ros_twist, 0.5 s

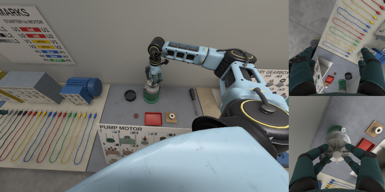R 480 -267 203, 0 0 -100, -100 -4 0, 38, tips 19 -27 131, 19 27 131, -19 27 131, -19 -27 131. L 399 383 354, 0 0 -100, 100 0 0, 112, tips 19 66 131, 19 -66 131, -19 -66 131, -19 66 131. Base. Head -26 57. Camera 116 -30 684, 48 -24 -84, -43 -90 0

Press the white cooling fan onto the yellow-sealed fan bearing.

right_twist: {linear: {x: -0.003, y: -0.001, z: -0.035}, angular: {x: 0.00, y: 0.00, z: 0.00}}
right_gripper: {position: 0.023}
right_thumb: {thumb_x: 0.000, thumb_y: 0.000, thumb_z: 0.000}
right_index: {index_x: 0.000, index_y: 0.000, index_z: 0.000}
right_middle: {middle_x: 0.000, middle_y: 0.000, middle_z: 0.000}
right_ring: {ring_x: 0.000, ring_y: 0.000, ring_z: 0.000}
left_twist: {linear: {x: 0.000, y: 0.000, z: 0.000}, angular: {x: 0.00, y: 0.00, z: 0.00}}
left_gripper: {position: 0.112}
left_thumb: {thumb_x: 0.000, thumb_y: 0.000, thumb_z: 0.000}
left_index: {index_x: 0.000, index_y: 0.000, index_z: 0.000}
left_middle: {middle_x: 0.000, middle_y: 0.000, middle_z: 0.000}
left_ring: {ring_x: 0.000, ring_y: 0.000, ring_z: 0.000}
cmd_vel: {linear: {x: 0.000, y: 0.000}, angular: {z: 0.000}}
head: {pan: 0.00, tilt: 0.00}
